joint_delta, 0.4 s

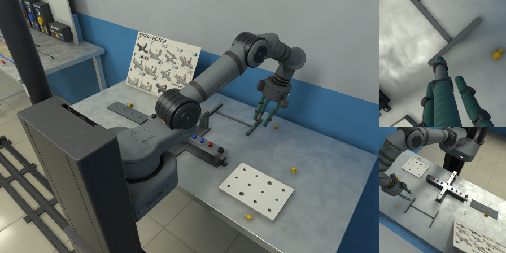R joints 9 7 58 62 -13 84 -136, 641 -95 75, -12 22 -97, 99 3 -12, 44. Torso joints 797. Base. Camera -276 -479 777, 61 51 -61, 64 -77 -1

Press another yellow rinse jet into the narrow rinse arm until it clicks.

R493494551437489341499500 B500500500
